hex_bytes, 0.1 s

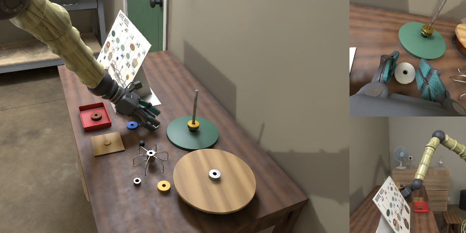R -55 664 863, 76 64 2, 2 1 -100, 53. Camera 697, 2 60 80, 100 -4 0

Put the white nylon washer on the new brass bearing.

8368007D48008008009B2
